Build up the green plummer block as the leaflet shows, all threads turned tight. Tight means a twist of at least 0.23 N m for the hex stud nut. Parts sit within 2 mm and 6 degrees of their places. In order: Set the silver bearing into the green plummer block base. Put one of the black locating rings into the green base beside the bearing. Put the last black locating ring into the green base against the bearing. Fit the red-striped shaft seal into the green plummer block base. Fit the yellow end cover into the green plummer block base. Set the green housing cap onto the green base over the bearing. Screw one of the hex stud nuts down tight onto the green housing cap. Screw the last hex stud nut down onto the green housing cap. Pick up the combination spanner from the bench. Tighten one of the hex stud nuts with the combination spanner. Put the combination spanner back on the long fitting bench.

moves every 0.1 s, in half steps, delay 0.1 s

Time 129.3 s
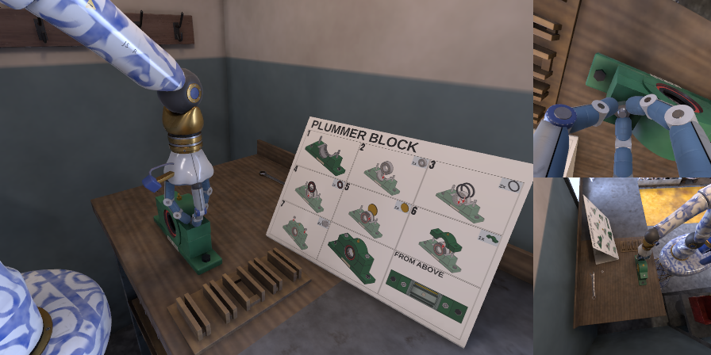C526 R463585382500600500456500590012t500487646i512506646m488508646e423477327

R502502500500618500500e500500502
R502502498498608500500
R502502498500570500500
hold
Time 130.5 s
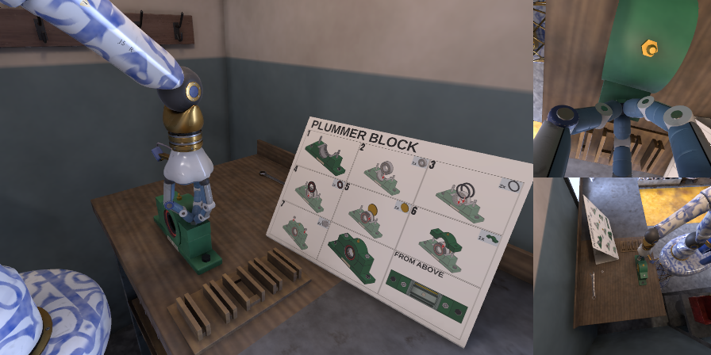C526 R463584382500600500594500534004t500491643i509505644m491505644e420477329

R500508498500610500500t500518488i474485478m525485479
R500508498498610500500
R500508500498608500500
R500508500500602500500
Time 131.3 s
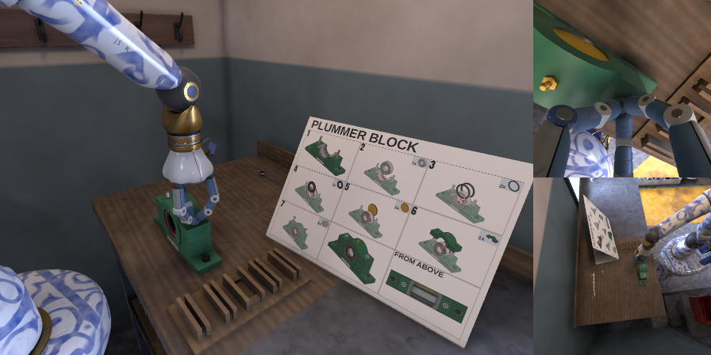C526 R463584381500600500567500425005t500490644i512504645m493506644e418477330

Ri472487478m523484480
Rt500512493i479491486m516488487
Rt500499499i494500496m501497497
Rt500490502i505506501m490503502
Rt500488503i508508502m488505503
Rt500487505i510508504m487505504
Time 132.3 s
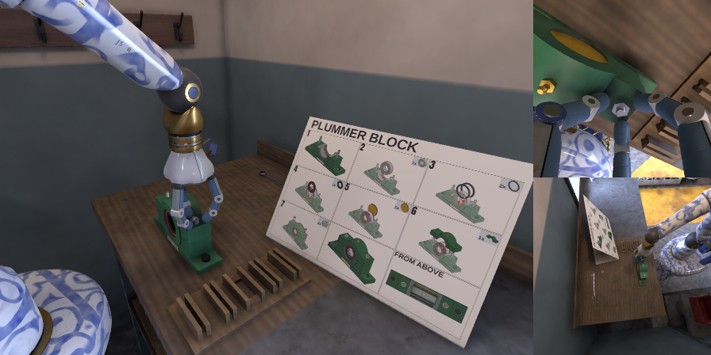C526 R463584381500600500566500425030t500476647i519511647m480511647e419477330

R502488502t500502500i499499500
Rt500503499
hold
hold
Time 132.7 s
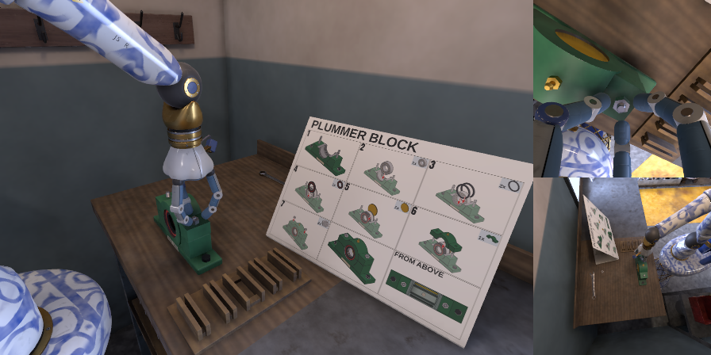C526 R463582382500600500566500425028t500478647i519511647m481511647e417476330

R500504500500474500500
R500506500500454500500
R500510500500466500500
R498512500
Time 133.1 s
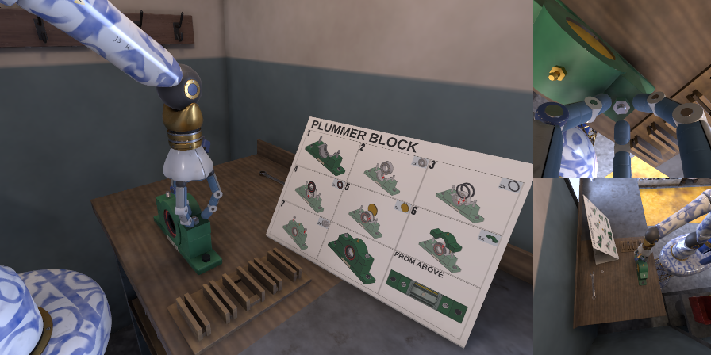C526 R463583382500600500580500439027t500478647i519511647m481511647e418476330

R498508500
hold
hold
Rt500505500i496497500m504497500
R500502500500504500500
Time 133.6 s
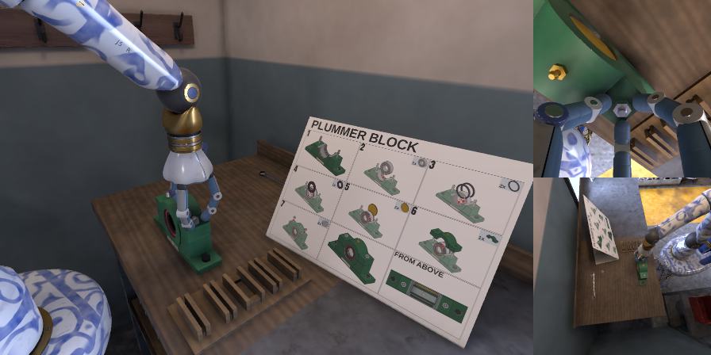C526 R463584382500600500581500441027t500479647i518511647m482511647e419477330

Rt500505500i496497500m505497500
R500502500500506500500t500505500i495498500m505497500
R500502500500530500500t500505500i495498500m505498500
R500504500500560500500t500500499i499500500m505497500
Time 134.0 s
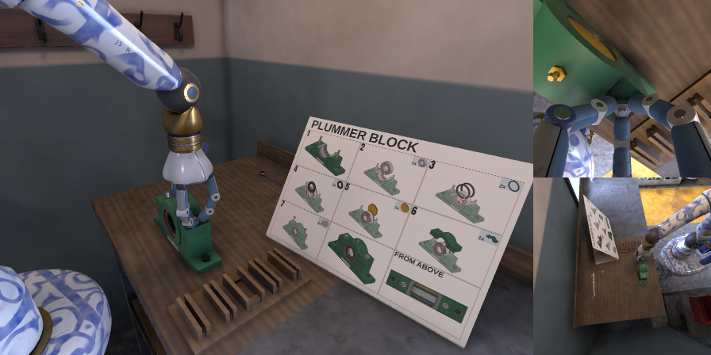C526 R462584382500600501578500437015t500485647i514508647m487508647e418477330

R500504500500572500500t500509495i488494493m511493493
R502504500500570502500t500519489i476488483m521485483e508502500
R502504502500546500500t500526484i467485474m528480475
R502502500500518500500i467487476m525478477
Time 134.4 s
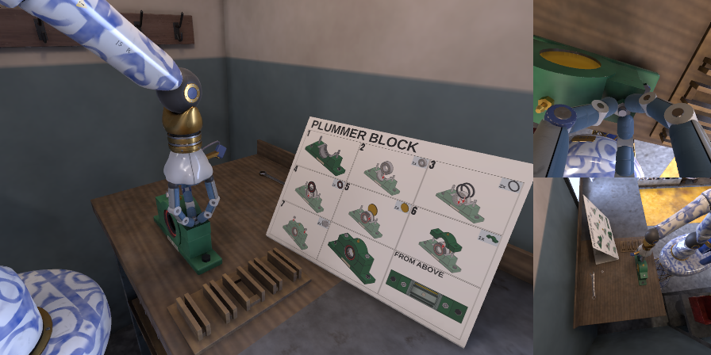C526 R463584382500600500540500408008t500489645i512502645m492509645e419477330

Rt500519488i471488479m525481478
Ri471488478m526480477
Ri471487478m526481477
Rt500513492i478491485m519485484
Rt500499499i494500496m503494496
Rt500489503i505507502m491501501
Rt500487503i507508502m489502502
Rt500486504i508510503m488502502
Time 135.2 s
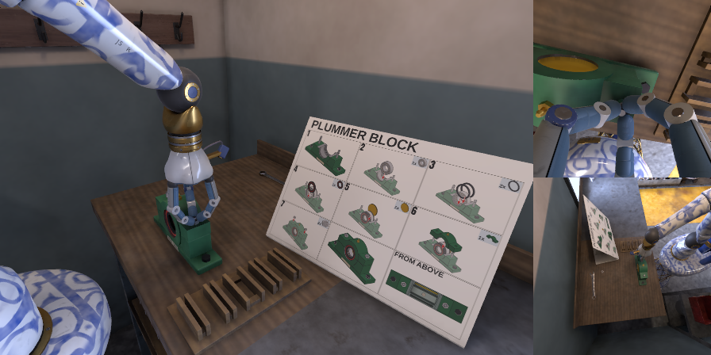C526 R463584382500600501537500407009t500489643i512503644m491509644e419477330

Rt500492502
Rt500497501i503503501m496501501
Ri500501500m501500500
R500498500t500505499i494496498m507497498
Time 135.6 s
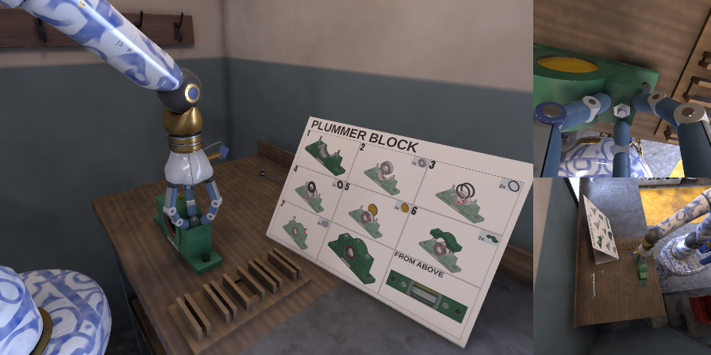C526 R463584382500600501537500407029t500477646i519511646m480511646e419477330

R500492500t500510496i488493494m513493494
R500488500t500512495i485491493m515492493
R500488500t500496501i505503502m495503502
Rt500492504
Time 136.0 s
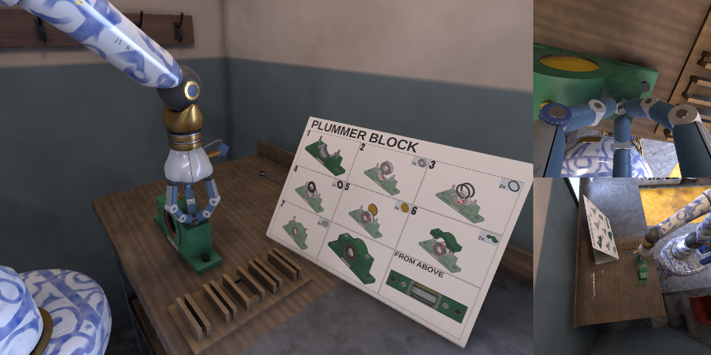C526 R462583382500600500537500407007t500487643i509505642m491505642e418477330

Ri510506505
hold
Rt500499500
R500496500
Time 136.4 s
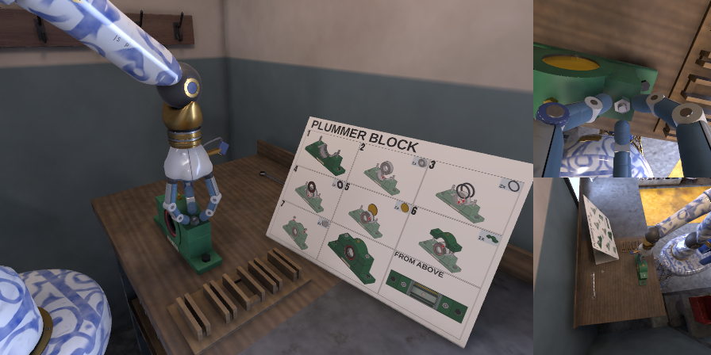C526 R462582382500600500537500407026t500479647i518511647m482511646e418476330

R500482500
R502466502500498500500
R510454512500484500500
R523450525498468500500
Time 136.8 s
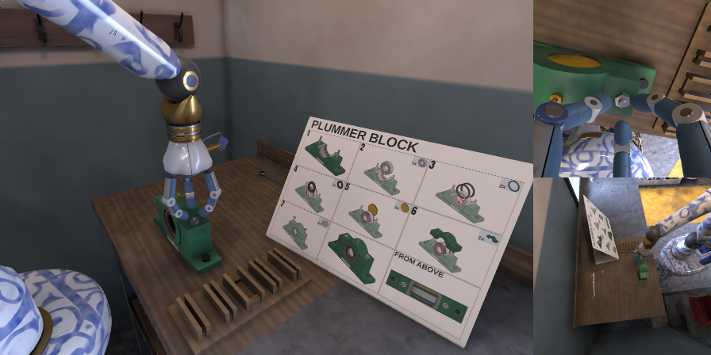C526 R463578382500600501537501407027t500478647i518511647m482511646e416476329

R542462545498448500500
R554478564500432500500
R564492576500420500500
R567498581500414500500e593540543
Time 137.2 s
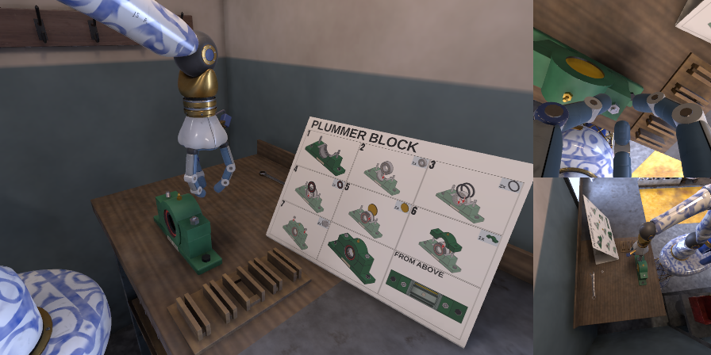C526 R471570391500600500568500426027t500478647i518511647m481511646e423478333

R569502583500414500500
R571502582502412500500
R569502583502412498500
R569502583502414498500
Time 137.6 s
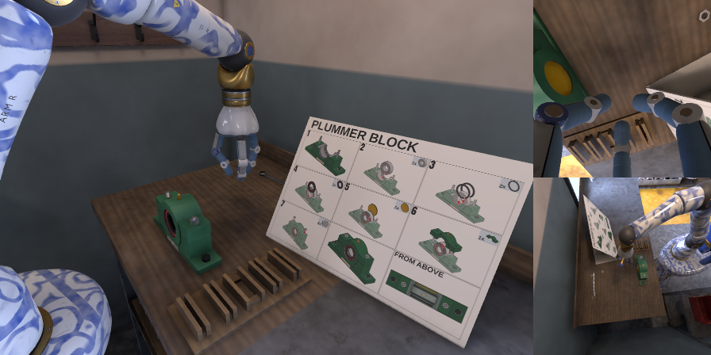C526 R485570409500600499599500483027t500478647i518511647m481511646e443489343

R569502583502414498500
R569506583502414498500
R564520576500416498500
R556538568500418498500
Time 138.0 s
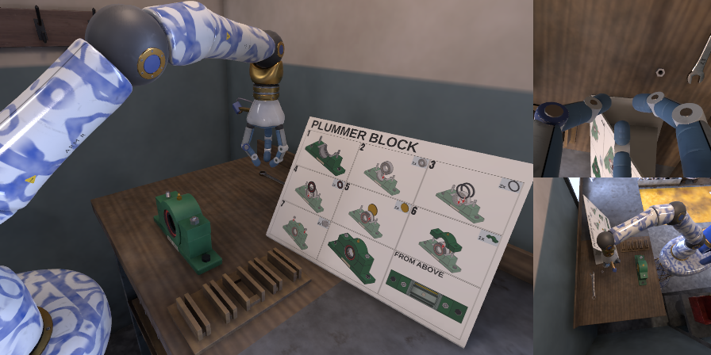C526 R500570427500600500589500546027t500478647i518511647m481511646e457507358

R537562548502420498500
R523582529503422496500
R516584520501426496500
R511580516500434498500
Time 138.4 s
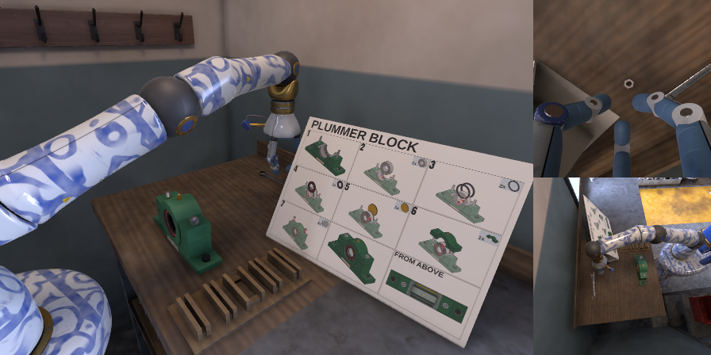C526 R509583437500600501547499588027t500478647i518511647m481511646e461528372

R509566514500460500500
R509546508
R505524505502498498500
hold
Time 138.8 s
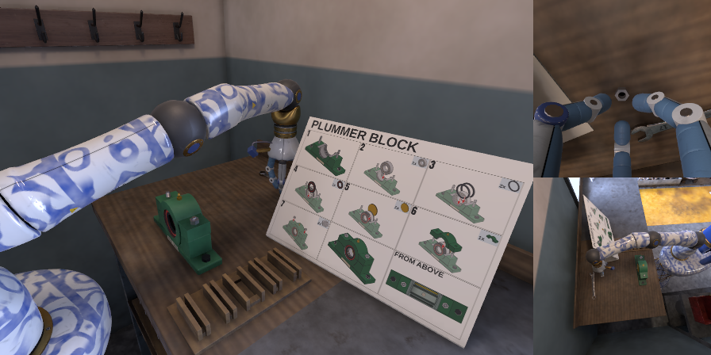C526 R511597440500600500517500599027t500478647i518511647m481511646e462538375

hold
hold
R502510498500502500500
R502522498500506500500
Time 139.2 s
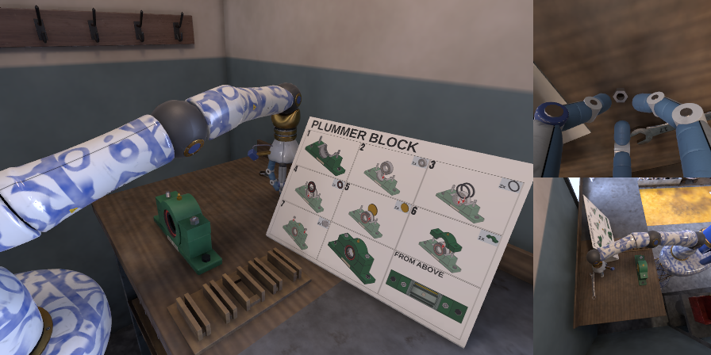C526 R512598440501600501516498599027t500478647i518511647m481511646e462537374

R502528498
R500528500500504500500
R500526500
R500522500
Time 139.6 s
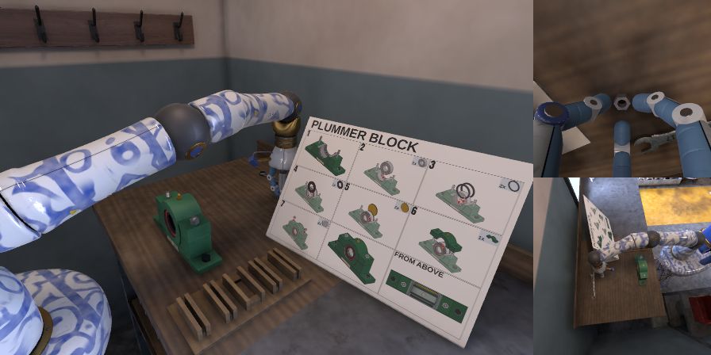C526 R512603440501600501520499598027t500478647i518511647m481511646e463538374

R500514500
hold
R500506500
Ri501500500
Rt500502500i498498500m501499500
R500504500t500504500i496497500m503498500
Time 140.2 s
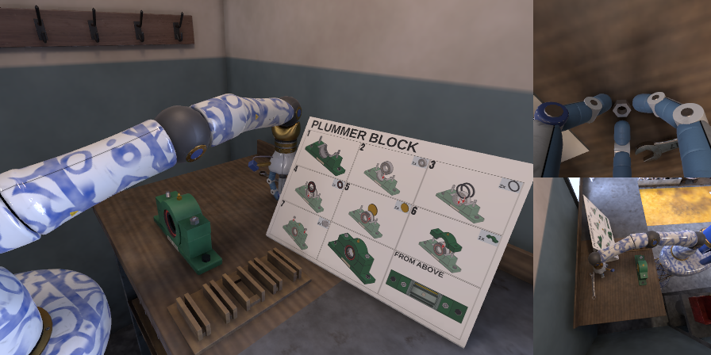C526 R512606440501600501520498598027t500479646i518511646m481511646e464539374

hold
Rt500504500i496497500m503498500
Rt500504500i496498500m503498500
Rt500504500i496498500m503498500
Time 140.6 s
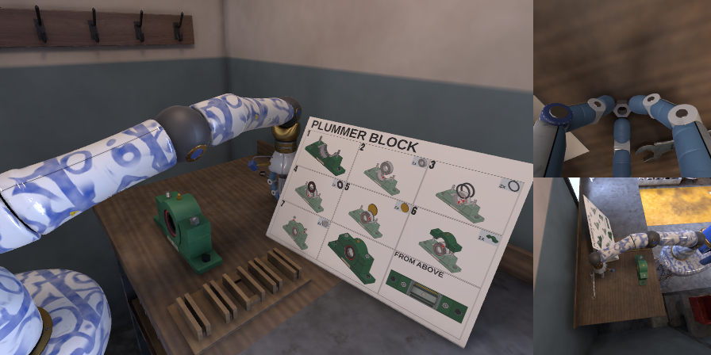C526 R512606440501600501520499598018t500483646i514508646m485509646e464539374

Rt500504500i496498500m504498500
Rt500499500i500499500m500501500
Rt500503499i496497498m504498498
R500502500t500505497i493496496m507496496
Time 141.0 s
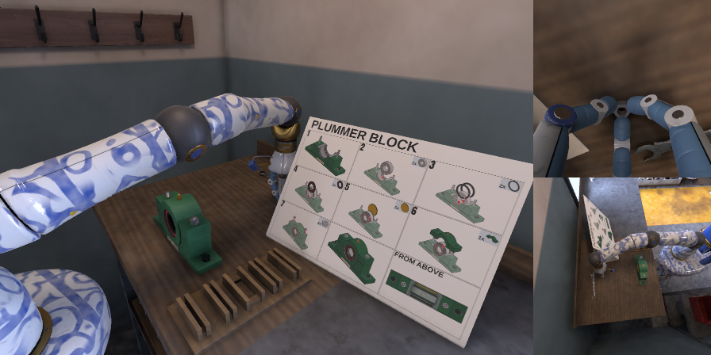C526 R512606440501600501520498598015t500485647i513507647m486508647e464539374

R500488500m506496497
R500474500500498500500t500505498
R498462498500488500500
R496456497500476500500
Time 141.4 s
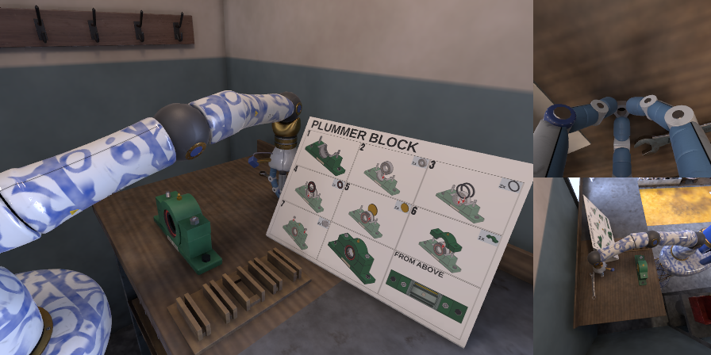C526 R512602440501600501518499598013t500486646i512507646m487507646e463538374

R495452497500466500500
R493450494500458500500
R491448494498454500500
R489444494498452502500
